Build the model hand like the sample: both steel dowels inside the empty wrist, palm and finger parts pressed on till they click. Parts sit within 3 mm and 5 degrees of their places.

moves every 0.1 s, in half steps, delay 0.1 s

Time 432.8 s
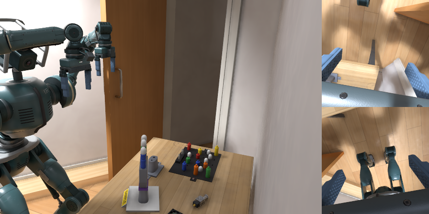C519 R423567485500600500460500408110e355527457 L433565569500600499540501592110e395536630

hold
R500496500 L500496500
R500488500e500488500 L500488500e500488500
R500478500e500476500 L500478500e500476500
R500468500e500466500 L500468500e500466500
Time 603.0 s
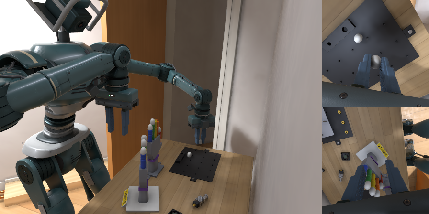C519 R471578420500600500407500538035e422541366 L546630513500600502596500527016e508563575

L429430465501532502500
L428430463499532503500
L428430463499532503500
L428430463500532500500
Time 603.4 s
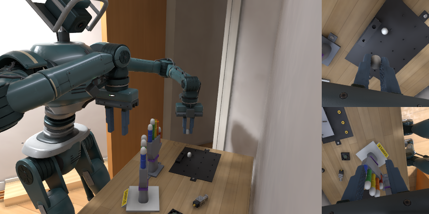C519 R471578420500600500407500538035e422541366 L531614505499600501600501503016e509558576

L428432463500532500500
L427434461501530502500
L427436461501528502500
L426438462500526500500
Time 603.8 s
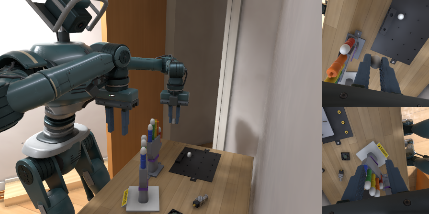C519 R471578420500600500407500538035e422541366 L515599496500600502598501479016e511553571

L426446464500522500500e516470454
L433458465499518503500
L451480475499510503500
L472500486
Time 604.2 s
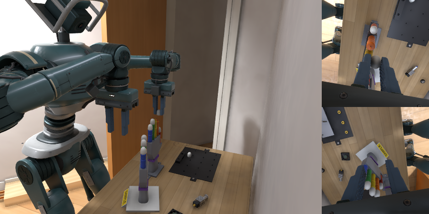C519 R471578420500600500407500538035e422541366 L500588488500600501593501464016e515547560

L489506494
L497504499500500500500
hold
hold
L499510498
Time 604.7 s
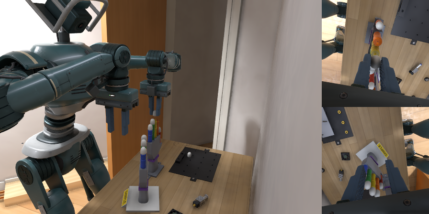C519 R471578420500600500407501538035e422541366 L498589487500600501593501464016e515547558

L499518498
L499520498
L500518500
L500520500
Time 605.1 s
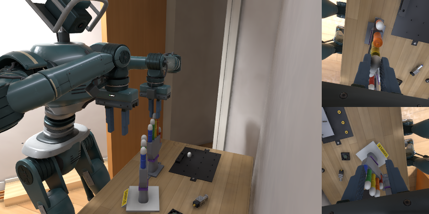C519 R471578420500600500407500538035e422541366 L497592487500600501593501464016e515549558

L500522500
L500524500
L500526500501500502500
L500524500
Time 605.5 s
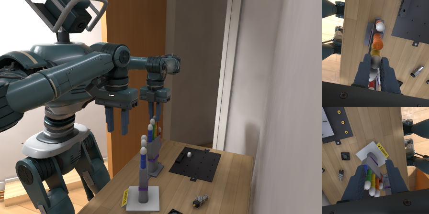C519 R470578420501600500407501538035e422541366 L497594487500600501593500464016e515550558

hold
hold
L500510500
L500498500
L500496500
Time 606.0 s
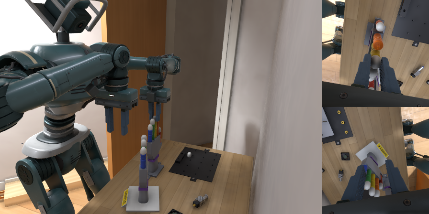C519 R470578420501600500407501538035e422541366 L497594487500600501593501464016e515550558

hold
hold
hold
L499496498500500500513
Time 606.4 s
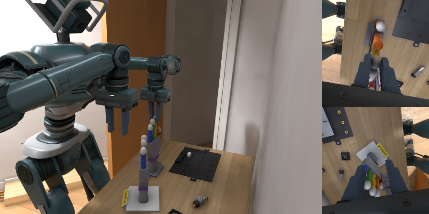C519 R471578420500600500407500538035e422541366 L497594487499600501593501464016e515550558

hold
hold
hold
L501498502
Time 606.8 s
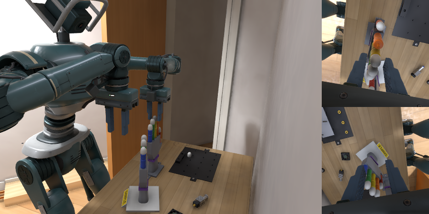C519 R471578420500600500407501538035e422541366 L497594487499600501593501464029e515550558

L503490507
L507486517500502500500
L520502542500506500500
L534526566500512500500
